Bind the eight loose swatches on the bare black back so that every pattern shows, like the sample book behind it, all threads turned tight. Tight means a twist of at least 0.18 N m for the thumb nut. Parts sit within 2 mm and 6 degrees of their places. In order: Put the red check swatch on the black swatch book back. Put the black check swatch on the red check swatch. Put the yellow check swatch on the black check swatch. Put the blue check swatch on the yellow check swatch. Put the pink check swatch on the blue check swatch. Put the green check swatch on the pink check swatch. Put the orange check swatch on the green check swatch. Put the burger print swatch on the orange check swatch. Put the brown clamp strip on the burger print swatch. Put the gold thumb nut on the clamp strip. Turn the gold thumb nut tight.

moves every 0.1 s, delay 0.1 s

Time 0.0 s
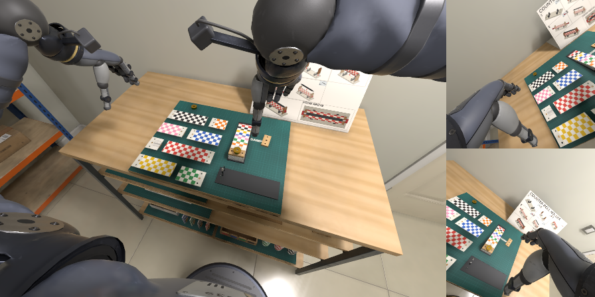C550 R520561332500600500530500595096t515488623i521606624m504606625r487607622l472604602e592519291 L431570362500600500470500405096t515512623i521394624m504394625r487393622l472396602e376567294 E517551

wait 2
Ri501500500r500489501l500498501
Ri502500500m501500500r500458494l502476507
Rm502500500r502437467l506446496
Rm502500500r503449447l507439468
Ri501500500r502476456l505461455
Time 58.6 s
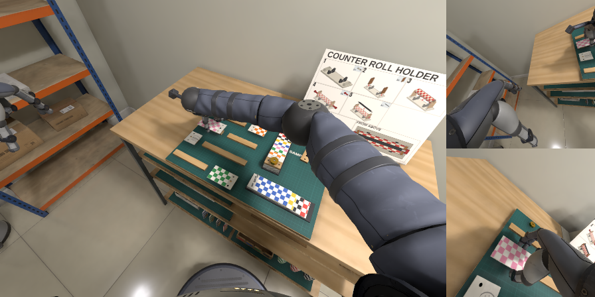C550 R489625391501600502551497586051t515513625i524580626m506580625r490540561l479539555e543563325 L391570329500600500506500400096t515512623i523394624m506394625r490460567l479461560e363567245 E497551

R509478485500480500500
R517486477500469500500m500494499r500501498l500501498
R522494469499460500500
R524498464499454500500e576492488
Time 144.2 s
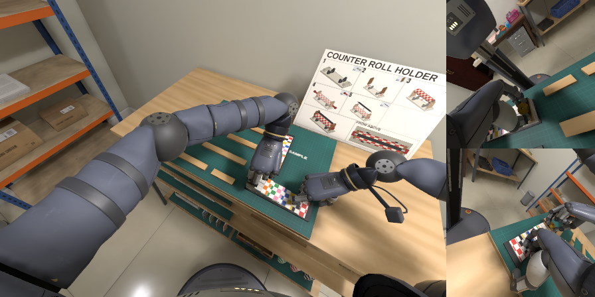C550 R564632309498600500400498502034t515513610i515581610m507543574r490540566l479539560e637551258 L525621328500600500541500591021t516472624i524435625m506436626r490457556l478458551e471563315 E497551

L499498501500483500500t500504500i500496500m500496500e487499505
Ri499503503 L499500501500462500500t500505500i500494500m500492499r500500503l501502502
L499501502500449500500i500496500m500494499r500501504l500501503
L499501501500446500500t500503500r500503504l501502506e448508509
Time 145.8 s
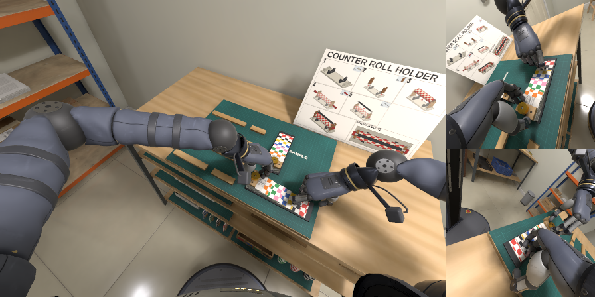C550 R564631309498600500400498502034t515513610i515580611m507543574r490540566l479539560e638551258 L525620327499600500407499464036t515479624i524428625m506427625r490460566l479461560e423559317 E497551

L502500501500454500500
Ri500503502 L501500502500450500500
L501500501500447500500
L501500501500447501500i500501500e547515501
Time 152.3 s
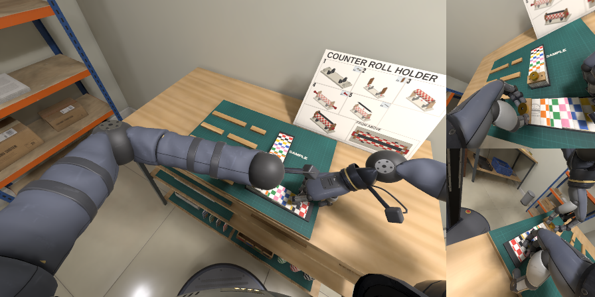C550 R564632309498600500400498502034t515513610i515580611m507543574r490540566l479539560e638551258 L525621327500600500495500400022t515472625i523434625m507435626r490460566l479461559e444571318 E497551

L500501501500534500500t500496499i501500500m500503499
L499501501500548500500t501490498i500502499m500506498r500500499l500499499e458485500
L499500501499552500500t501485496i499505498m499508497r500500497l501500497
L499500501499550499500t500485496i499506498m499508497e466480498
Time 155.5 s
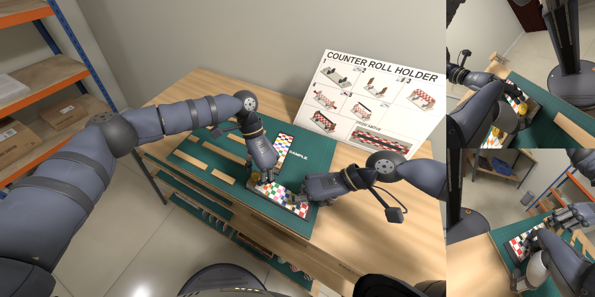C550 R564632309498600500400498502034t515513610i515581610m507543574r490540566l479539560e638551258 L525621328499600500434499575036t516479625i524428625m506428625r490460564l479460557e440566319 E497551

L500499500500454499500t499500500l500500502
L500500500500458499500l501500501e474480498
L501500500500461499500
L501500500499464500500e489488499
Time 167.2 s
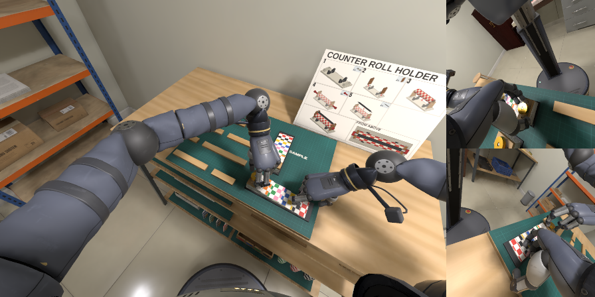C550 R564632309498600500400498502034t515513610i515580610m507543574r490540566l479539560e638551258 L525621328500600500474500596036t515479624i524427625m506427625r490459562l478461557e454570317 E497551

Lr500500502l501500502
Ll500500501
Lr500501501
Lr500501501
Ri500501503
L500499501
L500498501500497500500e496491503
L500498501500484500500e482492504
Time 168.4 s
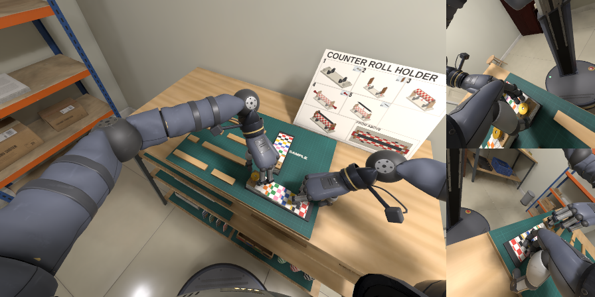C550 R564632309498600500400498502034t515513610i515580610m507543574r490540566l479539560e638551258 L525620328500600500441500580036t515479624i524427625m506427625r490460566l478461560e443570318 E497551

Ri499502502 L501500501500463500500
L501502500500477499500
L501503500
L500503500499499500500
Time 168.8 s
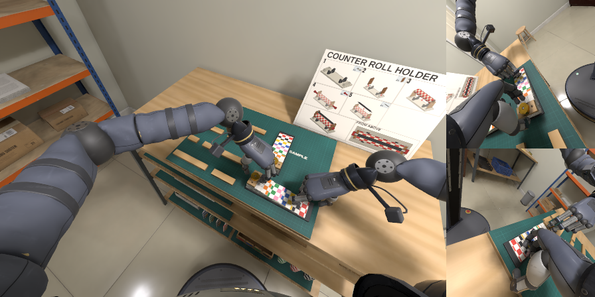C550 R564632309498600500400498502034t515513610i515580610m507543574r490540566l479539560e638551258 L525620328500600500410500543036t515479624i524427625m506427625r490460566l478461560e430571316 E497551

L500501501
hold
Lt500497500i500504500m500504500
Lt500496500m500505500
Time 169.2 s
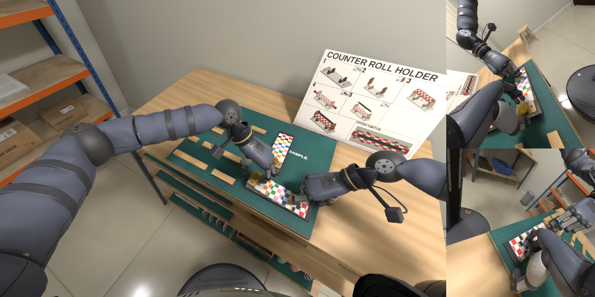C550 R564632309498600500400498502034t515513610i515580610m507543574r490540566l479539560e638551258 L525621328500600500409500542036t515479624i524427625m506427625r490460566l478461560e430571316 E497551

Li500504500m500505500
Lt500497500i500504500m500505500
Lt500497500i500504500m500505500
Li500504500m500505500
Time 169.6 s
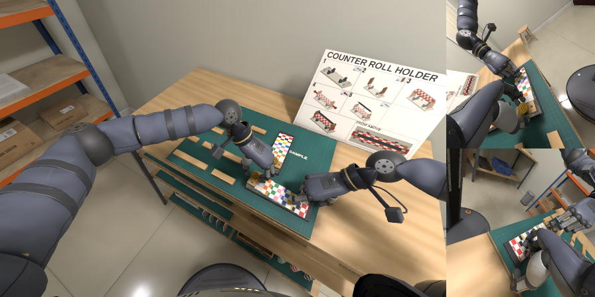C550 R564632309498600500400498502034t515513610i515580610m507543574r490540566l479539560e638551258 L525621328500600500409500542027t515475624i524432625m506433625r490460566l478461560e430571316 E497551

Lt500497501i500499500m500500499
L500501501t500497500i500499500m500499499
Lt500496500
Lt500495500
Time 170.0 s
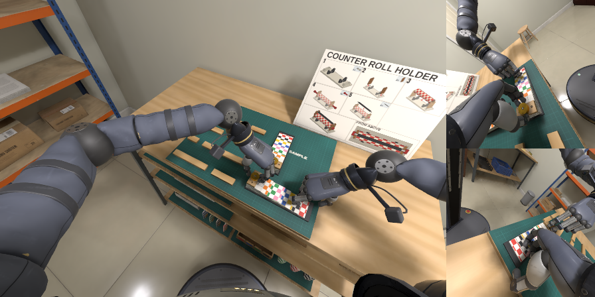C550 R564632309498600500400498502034t515513610i515581610m507543574r490540566l479539560e637551258 L525621328500600500409500542023t515472625i524433625m506434625r490460566l478461560e430571316 E497551

Lt500494498i499503499m500503499
Lt501483495i499510498m500509497r500500498l501499498
Lt503472488i498515495m499515494r500500497
Lt504470488i498516495m499515494l501500497
L501500500500501500500t504470487i498516495m499515494r500500497l501500497
L501500500500506500500r500500497
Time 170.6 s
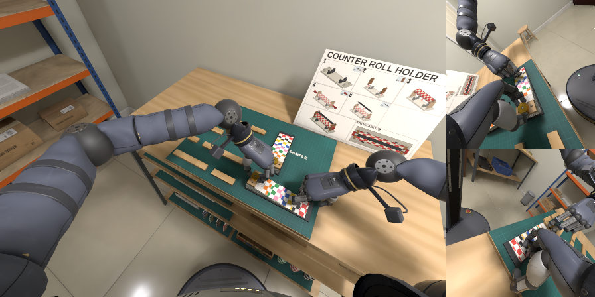C550 R564632309498600500400498502034t515513610i515580610m507543574r490540566l479539560e638551258 L525621328500600500409500542018t515468624i524435625m505435625r490460563l479460557e430571316 E497551

L501500501500511500500i497515495l500500498
L501500500500514500500r500500497l500500498
L501500500500515500500
L501500500500515500500r500499497l500499498
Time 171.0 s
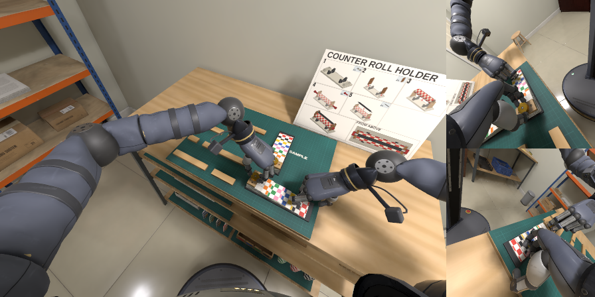C550 R564632309498600500400498502034t515513610i515580610m507543574r490540566l479539560e638551258 L525621328500600500416500554017t516468624i524435625m505436624r490460560l479460555e433572316 E497551

L501500500500515500500t500478491i498512496m501509496l500499498
L500500500500515500500t499477491m501509496
L500500500500515501500t498474489i498515495m501511495r499499499l500499498
L500500500500515501500t497471488i498517495m500512495
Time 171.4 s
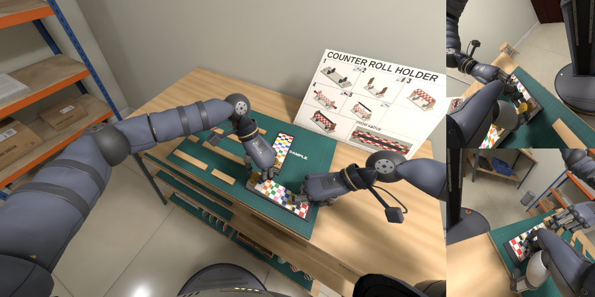C550 R564632309498600500400498502034t515513610i515580610m507543574r490540566l479539560e637551258 L525621328501600500430501571017t519468624i523434625m505437624r490459557l479459552e438572317 E497551

L500500500500515500500r499499499l500499499
L500500500500515500500t495471487r500499499
L499500500500515501500t494471487i499517494e515494501
L500500500500515501500t493472488r500499499
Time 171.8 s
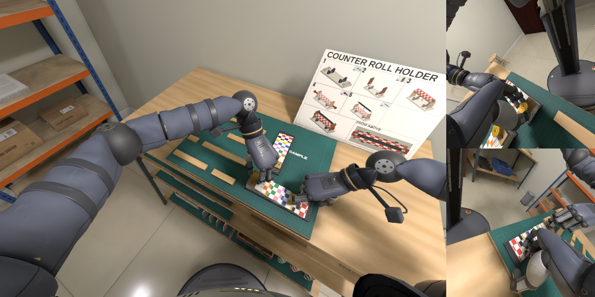C550 R564632309498600500400498502034t515513610i515581610m507543574r490540566l479539560e638551258 L525621328501600500446500584016t521468624i523434626m505438624r490458556l478458551e445571317 E497551

L500500500500515500500
L499500500500516500500
L500500500500515500500t492471487m501511495
L500500500500509501500
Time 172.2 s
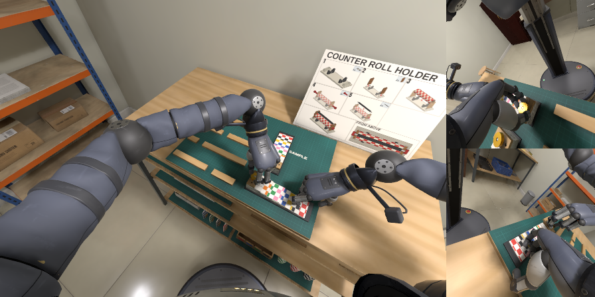C550 R564632309498600500400498502034t515513610i515581610m507543574r490540566l479539560e637551258 L525621328501600500466501594016t520468624i524434625m505438624r490457556l478458551e451570317 E497551

Ri500501503
Lt491471487
hold
Lt496479492i498512496m501508496
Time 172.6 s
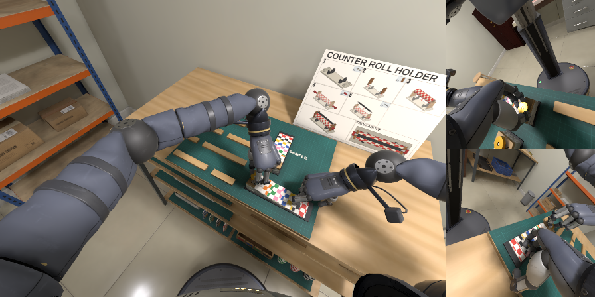C550 R564632309498600500400498502034t515513610i515581610m507543574r490540566l479539560e637551258 L525621328500600499473501596016t520468624i524435625m505438624r490457556l478458551e454569317 E497551

Lt497492498i499504499m500503499
Lt501501500i500499500m500499500
Ri499501503 Lt500502500i500498500m500498500
Lt500503500i500497500m500497500
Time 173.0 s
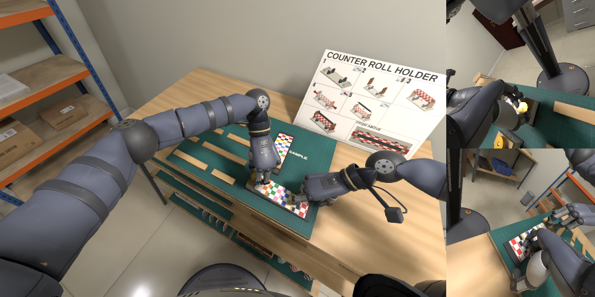C550 R564632309498600500400498502034t515513610i515581610m507543574r490540566l479539560e637551258 L525621328500600499473501596020t521470624i524433625m505436625r490457556l478458551e454569317 E497551

Lt499503500i500496500m500496500
Lt497509500i500495500m501492500r500502504l500502504
Lt496507500i500497500r500501503l500501503
Lt496505500m501496501r500502507l501502506
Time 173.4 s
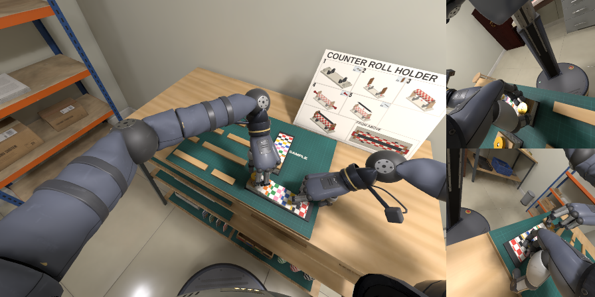C550 R564632309498600500400498502034t515513610i515580611m507543574r490540566l479539560e638551258 L525621328500600500473500596031t519476624i524428625m505430625r490458558l478459553e454569317 E497551

Ri500502502 Lr500501504
Ll500500503
Lt499500500r500500502l500500502
Lr500500502
Ri499502502 L500500501r500500502
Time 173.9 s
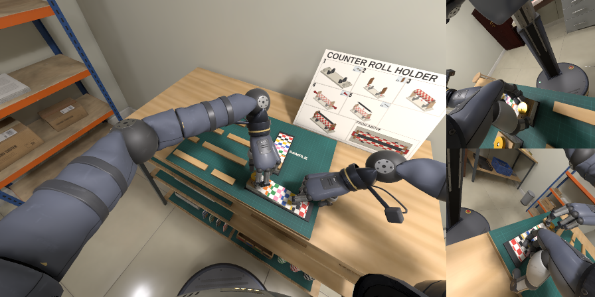C550 R564632309498600500400498502034t515513610i515580610m507543574r490540566l479539560e638551258 L525621328500600500473500596036t516479624i524428625m506428626r490460564l478461558e454569317 E497551

Lr500500502l501500501
Lr500500502
hold
Ll500500501
L501500501
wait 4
L500499500500498500500
L500499500500484500500
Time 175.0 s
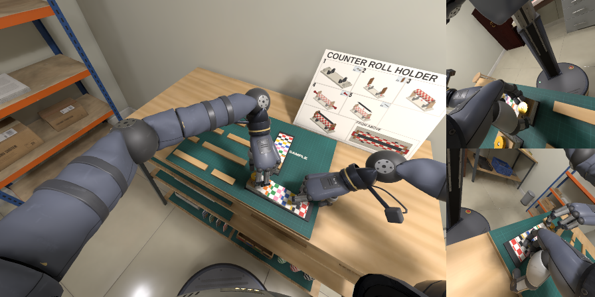C550 R564632309498600500400498502034t515513610i515581610m507543574r490540566l479539560e638551258 L525621328500600500473500596036t515479624i524428625m506428626r490460566l479461560e454569317 E497551

L500499500500469500500e466505501
Ri500501502 L499500501500462500500
L499500501500461500500e460504498
L500501500500461499500
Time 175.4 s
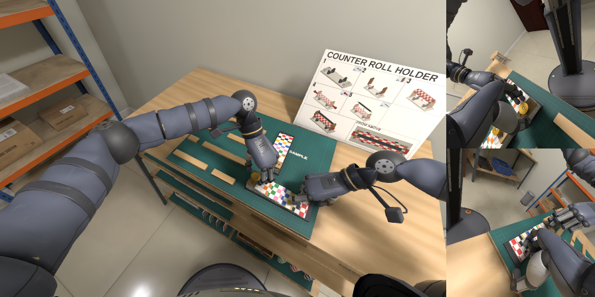C550 R564632309498600500400498502034t515513610i515580610m507543574r490540566l479539560e638551258 L525620328499600500435500576036t515479624i524428625m506428626r490460566l479461560e443571318 E497551

L500501500500463499500e466498497
L500501500500476500500
L501502500
hold
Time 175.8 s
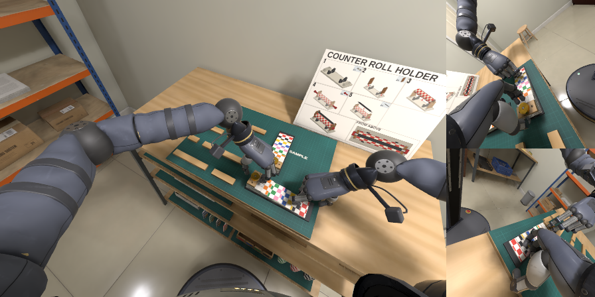C550 R565632309498600500400498502034t515513610i515580610m507543574r490540566l479539560e638551258 L525620328500600500409500542036t515479624i524428625m506428626r490460566l479461560e430570317 E497551

Ri500501503 L501501501
hold
Ri499501503 Lt500495500i500505500m500506500
hold
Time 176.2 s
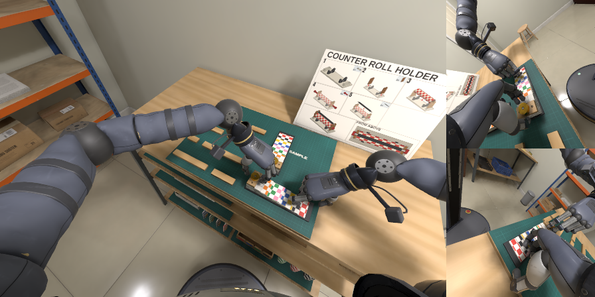C550 R564632309498600500400498502034t515513610i515580610m507543574r490540566l479539560e638551258 L525621328500600500409500542035t515478624i524428625m506428626r490460566l479461560e430570316 E497551

Li500505500m500506500
Lt500496500i500505500m500506500
Li500505500m501506500
Lt500497500i500501500m501506500
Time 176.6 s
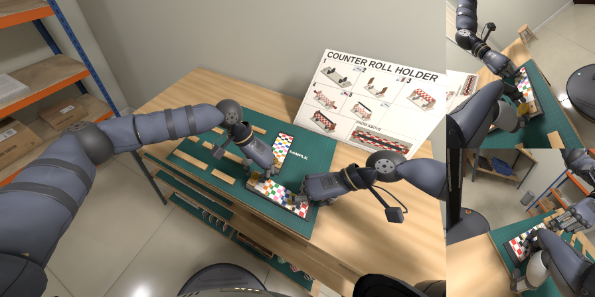C550 R564632309498600500400498502034t515513610i515580610m507543574r490540566l479539560e638551258 L525621328500600500409500542023t516473624i524434626m506436626r490460566l479461560e430570316 E497551

Lt499500500i500502500m500502499
Lt501488497i499507498m499507497r500500498l500500499
Lt502476492i498513496m499512494r500500497l501500497
Lt503472489i498515495m499515493
L500500501500503500500r500500497l501499497
L500500501500509500500t503472489i497516495m500516493r500500497l501500497
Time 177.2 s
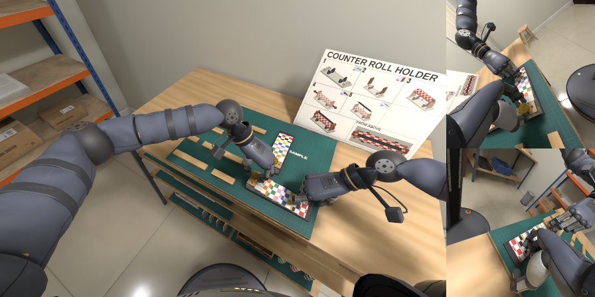C550 R564632309498600500400498502034t515513610i515580610m507543574r490540566l479539560e638551258 L525621328500600500409500542018t515470624i524436625m506437625r490460564l479461557e430570316 E497551

L500500501500513500500i497517494
L500500500499515500500t502472489r500500497l500500498
L500500500499515500500t501471488l500500498
L500500500500515500500r500499497l500500498
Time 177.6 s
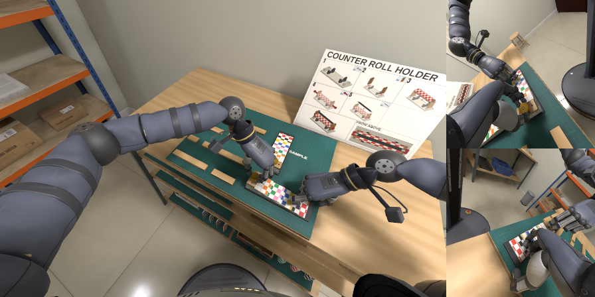C550 R564632309498600500400498502034t515513610i515581610m507543574r490540566l479539560e637551258 L525621328500600500417500556017t518470624i525436626m507438625r490460560l479460555e433571317 E497551

L499500500500515500500
L499500500500515501500t497470488i496518494r500499498l500499498
L499500500500516501500
L498500500500516500500
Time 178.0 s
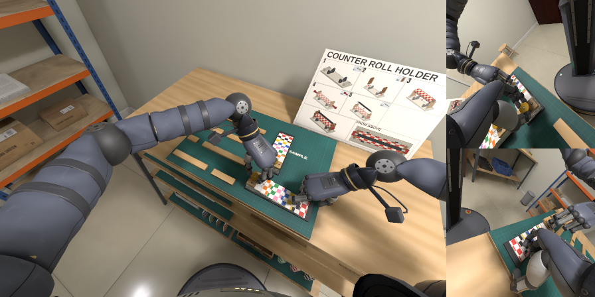C550 R564632309498600500400498502034t515513610i515581610m507543574r490540566l479539560e637551258 L525621328500600500431500572017t522469624i525436626m507440625r490459558l479460552e439572317 E497551

L498501500500516500500t493471488i497519493m499513494r499499499l500499499
L498501500500516501500e515494501
Ri500500502 L498500500500516501500t491472488m499512494r499499499
L498500500500516501500t490471488r500499499
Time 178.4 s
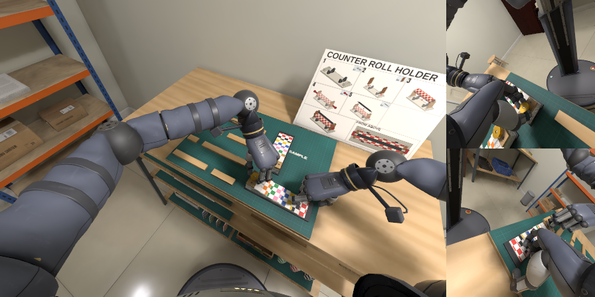C550 R564632309498600500400498502034t515513610i515581610m507543574r490540566l479539560e637551258 L525621328500600500448500586016t523469624i523435626m506441625r490458556l478459551e445571318 E497551

L498500500500516500500
L499500501500516500500t489472488
L499500501500512501500
L499500501500506501500
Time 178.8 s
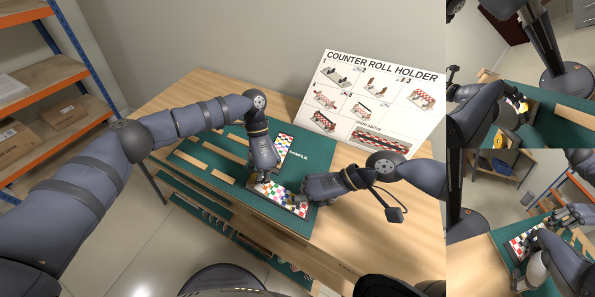C550 R564632309498600500400498502034t515513610i515581610m507543574r490540566l479539560e637551258 L525621328501600500468501595016t521469624i523435626m505440625r490457556l478459551e452569317 E497551

Lt489472487i499520493
Lt498473488
Ri500499502 Lt512476490i497520493m500513493
Ri500498502 Lt511490497m500511495
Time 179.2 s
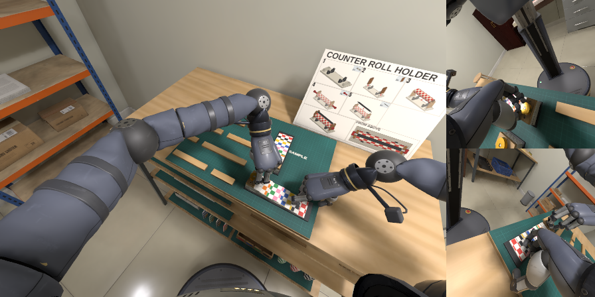C550 R564632309498600500400498502035t515513610i515582610m507543574r490540566l479539560e637551259 L526621328500600499473501596000t506450616i525438625m505445623r490457556l478459551e454569317 E497551

L499501502500500500500i497517494
Ri500497502 L499501501t511489497i498518494m499512495
Lt510488495i497519494m499513494
Lt510487495m499513494
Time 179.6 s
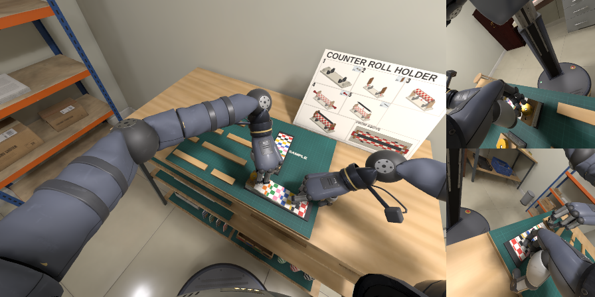C550 R564632309498600500400498502034t515513610i515582611m507543574r490540566l479539560e637551259 L526621327501600499473501596000t507450617i524440625m506446624r490457556l478459551e454569317 E497551

Lt510486494i497519493m499515493
Ri500497502 Li498518493m497514492
Lt509498499i498510496m498506495r500501502l500501501
Lt506517504i498496499m500492499r500501503l501502505
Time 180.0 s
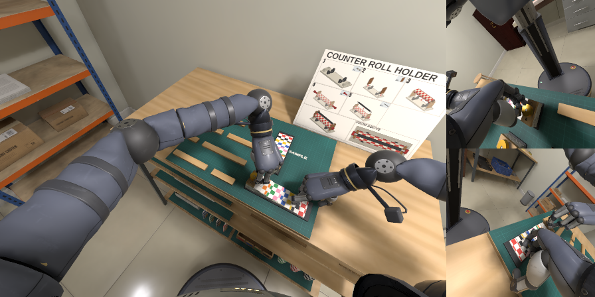C550 R564632309498600500400498503034t515513610i515582611m507543574r490540566l479539560e637551259 L527621327501600499473501596000t508449618i526442626m507444626r490457556l478459551e454569318 E497551

Lt503530506i500487500m500485500r500501506l501503506
Ri501496501 Lt503534507i501486500m500484501r500501505l501501507
Lt505537507i500488500m499489501
Lt509533505i499495500m499496500r500500502
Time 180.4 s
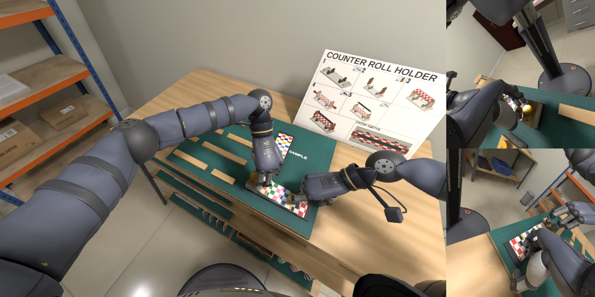C550 R564632309498600501400498503034t515513610i515582611m507543574r490540566l479539560e637551259 L527620327501600499474501597013t507460619i525432625m507431626r490459561l479461557e454569318 E497551

Lt508515502i499499500r500500502
Lt503497500r500500502l500500501
Lt500490500m500501499r500500502
Ri500497502 Lt498490500r500500502
